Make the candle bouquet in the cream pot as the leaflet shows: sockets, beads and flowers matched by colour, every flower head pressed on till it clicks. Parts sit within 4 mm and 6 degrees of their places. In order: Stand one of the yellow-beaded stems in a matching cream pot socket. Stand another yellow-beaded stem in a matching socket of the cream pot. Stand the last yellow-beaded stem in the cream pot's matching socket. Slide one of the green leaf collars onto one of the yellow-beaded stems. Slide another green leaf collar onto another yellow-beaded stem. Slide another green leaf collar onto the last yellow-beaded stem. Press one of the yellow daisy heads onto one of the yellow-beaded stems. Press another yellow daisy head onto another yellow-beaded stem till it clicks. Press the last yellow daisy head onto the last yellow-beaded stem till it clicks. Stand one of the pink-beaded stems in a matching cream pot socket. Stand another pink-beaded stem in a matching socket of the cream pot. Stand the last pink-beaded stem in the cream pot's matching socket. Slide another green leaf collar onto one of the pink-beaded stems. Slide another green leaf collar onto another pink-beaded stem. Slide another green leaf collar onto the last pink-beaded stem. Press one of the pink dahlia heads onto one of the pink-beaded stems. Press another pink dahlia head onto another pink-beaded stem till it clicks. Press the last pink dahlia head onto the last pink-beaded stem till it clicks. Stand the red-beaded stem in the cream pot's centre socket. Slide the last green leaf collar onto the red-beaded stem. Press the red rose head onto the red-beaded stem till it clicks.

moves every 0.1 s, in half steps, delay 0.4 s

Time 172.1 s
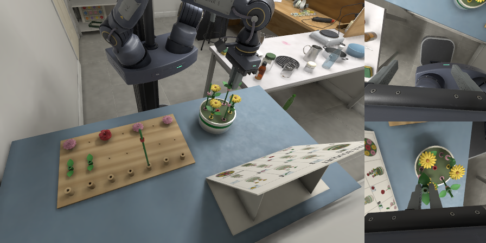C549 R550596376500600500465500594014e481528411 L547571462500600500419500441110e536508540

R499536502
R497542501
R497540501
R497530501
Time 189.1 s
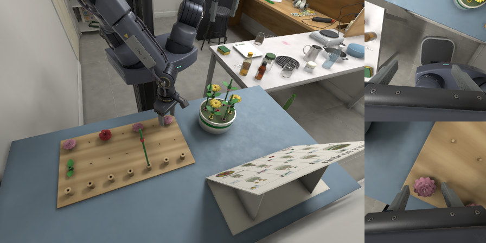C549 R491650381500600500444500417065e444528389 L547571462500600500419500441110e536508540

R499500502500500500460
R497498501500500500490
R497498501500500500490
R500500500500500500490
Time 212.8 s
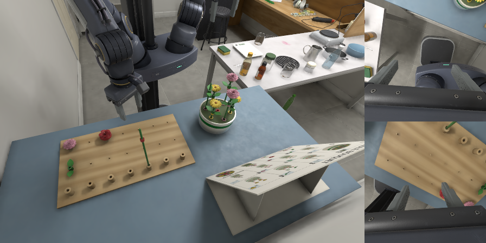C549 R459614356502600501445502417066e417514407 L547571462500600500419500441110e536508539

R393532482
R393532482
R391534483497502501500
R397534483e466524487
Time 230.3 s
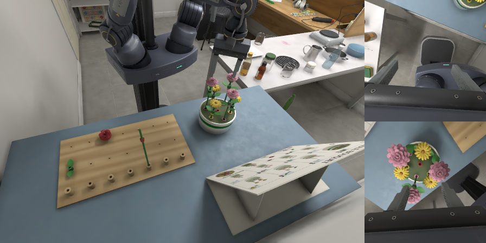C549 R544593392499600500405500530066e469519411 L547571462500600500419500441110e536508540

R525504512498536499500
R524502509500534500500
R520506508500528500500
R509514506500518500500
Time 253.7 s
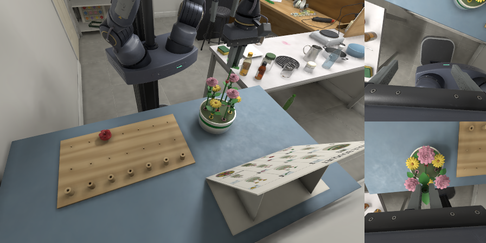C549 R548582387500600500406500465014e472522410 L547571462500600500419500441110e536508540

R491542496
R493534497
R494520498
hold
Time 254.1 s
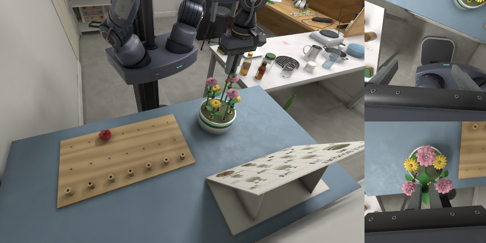C549 R547589387500600500406500465014e472523409 L547571462500600500419500441110e536508540

hold
hold
R497500501500500500518
hold
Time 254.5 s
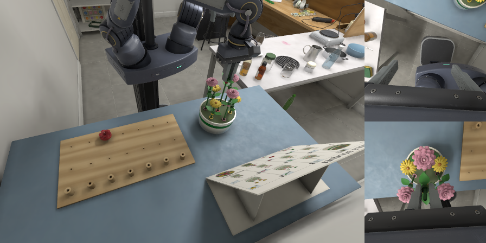C549 R546595386500600500406500465014e472523407 L547571462500600500419500441110e536508540

hold
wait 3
R497490501
R497476501
R497460501
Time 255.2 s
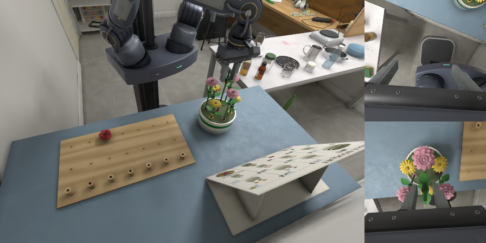C549 R546595386500600500406500465032e472524407 L547571462500600500419500441110e536508540

R499448502
R497438501
R495430502500496500500
R488440508500490500500
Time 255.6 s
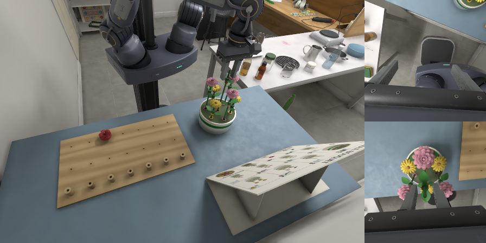C549 R546592386500600500406500465032e471523408 L547571462500600500419500441110e536508540

R476468517500488500500
R458506524500488500533
R442540527500488500500
R426560518500488500500
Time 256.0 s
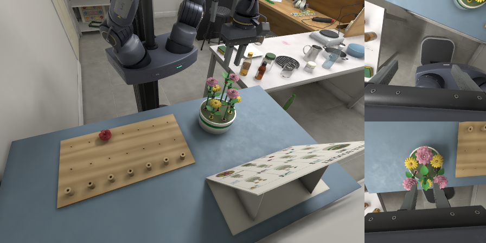C549 R546579386500600500407500463032e471521410 L547571462500600500419500441110e536508540

R414562501500486500500e427480489
R406554482500486500500
R403548473502488501500
R402546470502488501500
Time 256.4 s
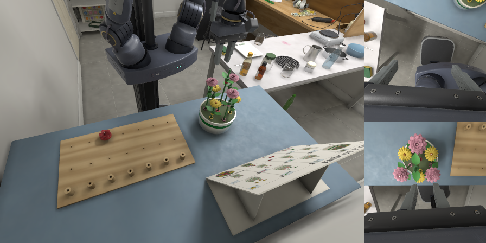C549 R536582391500600500411500455032e462516411 L547571462500600500419500441110e536508540

R403546468500486500500
R403546468500486500500
R403546468500488500500
R405546469499488502500
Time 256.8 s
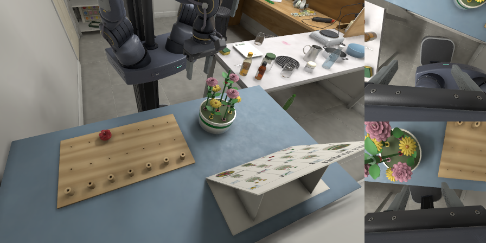C549 R516594387500600500416500446065e447512409 L547571462500600500419500441110e536508540

R401548468499488502500
R405546469500488500500
R400548469500488500500
R402546470500486500500
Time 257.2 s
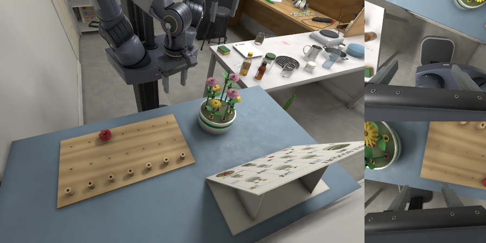C549 R496605380501600500422500438065e434511410 L547571462500600500419500441110e536508540

R401548468500486500500
R405546469500488500500
R405546469499488502500
R403548468497486501500
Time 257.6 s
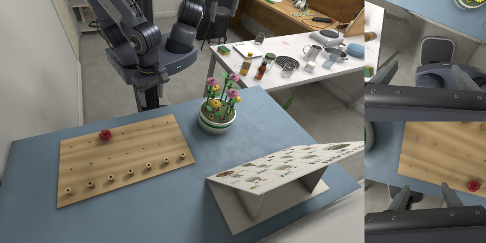C549 R475615373500600500428500431065e425511410 L547571462500600500419500441110e536508539

R403548468498486499500
R405546469500488500500
R410542471500488500500
R425536477499490502500
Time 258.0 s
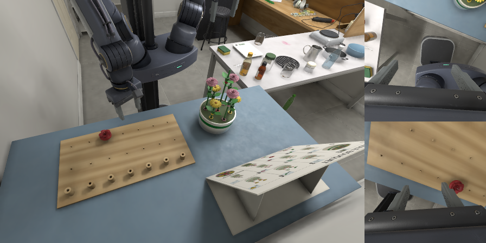C549 R455626365500600500435500424065e419512409 L547571462500600500419500441110e536508539

R446524485499494502500
R471512493
R488502497498498499500
hold
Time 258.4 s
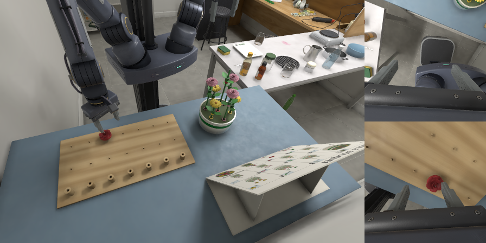C549 R435636358501600501442501418065e414517404 L547571462500600500419500441110e536508539

hold
hold
hold
hold
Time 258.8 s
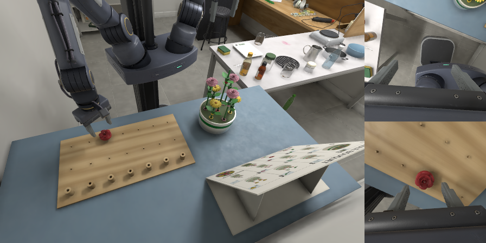C549 R429639357500600500445500417065e412519402 L547571462500600500419500441110e536508539

R501498503
R503498503
hold
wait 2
R499514502
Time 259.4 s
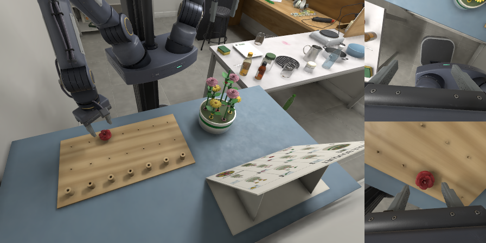C549 R430638357500600500445500417065e412519402 L547571462500600500419500441110e536508539

R499530502
R497546501
R497552501e499530465
R499544502e499528470
R501530503500500500460e502520479
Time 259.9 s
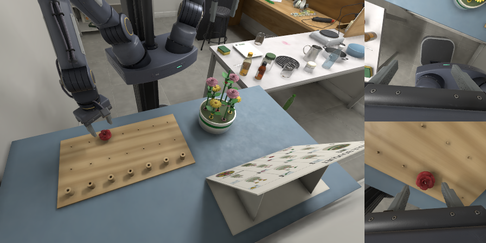C549 R430640357500600500445500417065e412519402 L547571462500600500419500441110e536508539

R501516503500500500460
R499506502500500500460
hold
R499498502500500500460
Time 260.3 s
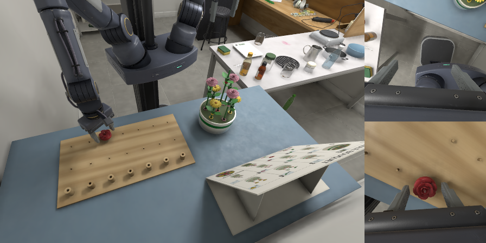C549 R430650357500600500444500417065e412525395 L547571462500600500419500441110e536508539

R501498503500500500490
R501498503498500499490
R499498504498500499490
hold
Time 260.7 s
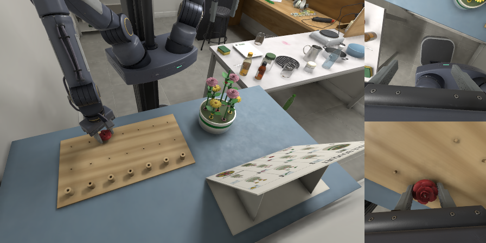C549 R430652357500600500444501417046e412527393 L547571462500600500419500441110e536508539

R499498502
hold
hold
hold
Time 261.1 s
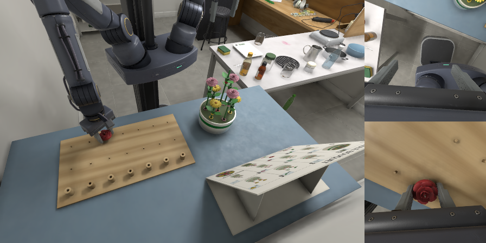C549 R430652357501600500444500417046e412526393 L547571462500600500419500441110e536508539

R499484502
R503466503
R513442505
R529424507
R558424512
R580436516
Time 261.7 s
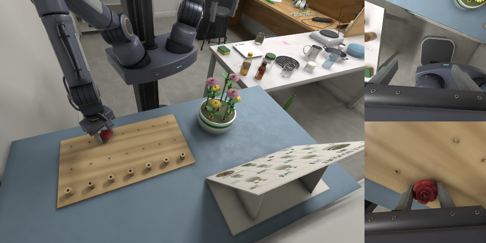C549 R430651357501600500444500417046e412526394 L547571462500600500419500441110e536508539

R590442518
R594442518
R594446518
R594446518
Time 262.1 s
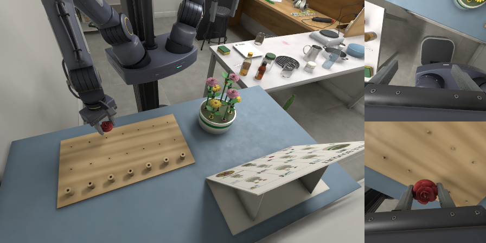C549 R437637358501600500444500417046e414518402 L547571462500600500419500441110e536508539

R594446518
R596444518
R593446519
R591446519
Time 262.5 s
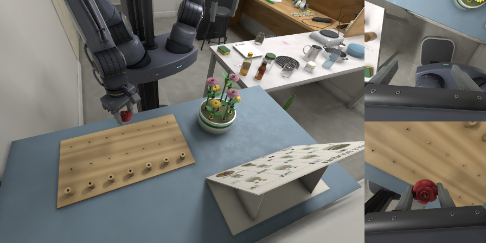C549 R456626361500600500444500417046e419514406 L547571462500600500419500441110e536508539

R592448517500500500500
R592446517
R592446517
R592446517
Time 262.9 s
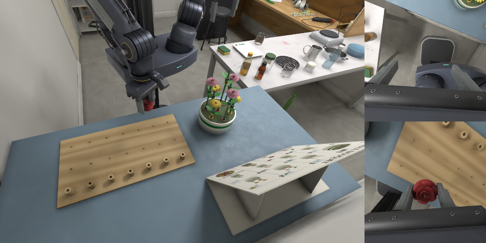C549 R477614365500600500444500417046e426513407 L547571462500600500419500441110e536508539

R594446518
R594446518
R591448519
R591446519
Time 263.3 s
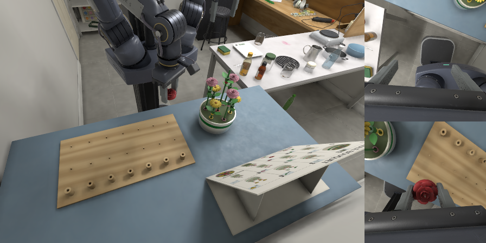C549 R497602369500600500444500417046e435513406 L547571462500600500419500441110e536508539

R592446517
R592446517e579530495
R588450517
R580454516
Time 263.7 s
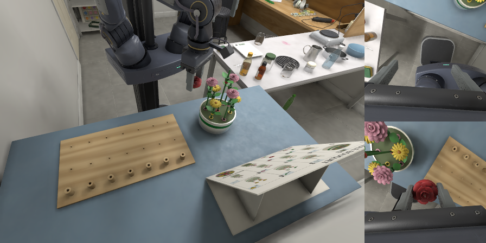C549 R517591372500600500444500417046e447516404 L547571462500600500419500441110e536508540

R560466513
R536478508
R514488501
hold
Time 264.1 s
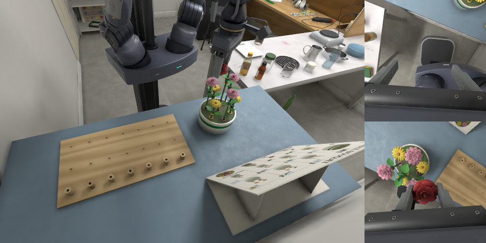C549 R537580376500600500444500417046e464522404 L547571462500600500419500441110e536508540

hold
hold
hold
hold
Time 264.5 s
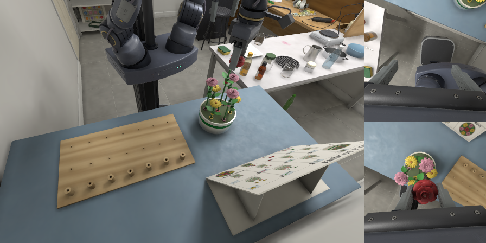C549 R547574378500600500444500417046e474526406 L547571462500600500419500441110e536508540

hold
R496498500
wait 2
R497500501
hold
R497506512
R496512526
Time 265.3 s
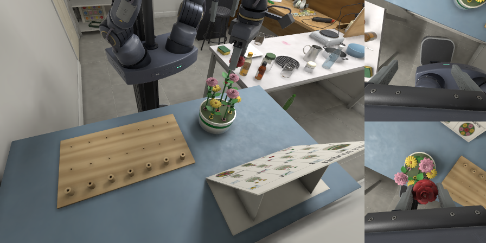C549 R546574377500600500444500417046e474526406 L547571462500600500419500441110e536508540

R495520539
R496524543
R496528531
R497526514
R497524503
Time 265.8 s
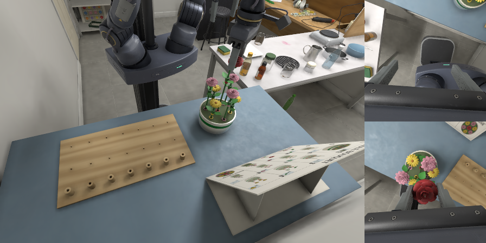C549 R546577381500600500444500417046e473525406 L547571462500600500419500441110e536508540

R497522501
R497522501
R497522501
R499522502
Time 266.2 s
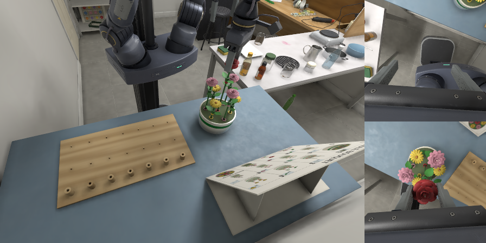C549 R546583386500600500444500417046e470523407 L547571462500600500419500441110e536508540

R498526499
R496528499
hold
hold
